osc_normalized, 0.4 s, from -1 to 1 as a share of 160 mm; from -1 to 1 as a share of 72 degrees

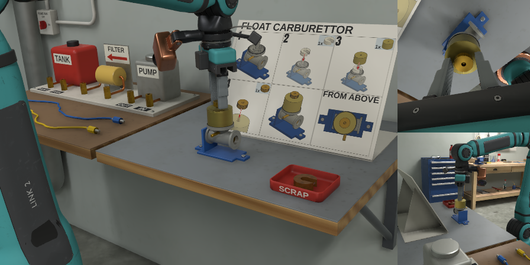R 523 93 928, 0 0 -100, -41 -91 0, 34. Camera -188 -653 1231, 62 71 -34, 74 -67 -6

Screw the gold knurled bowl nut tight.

[0.000, 0.005, 0.000, 0.000, -0.002, 0.006, 0.37]
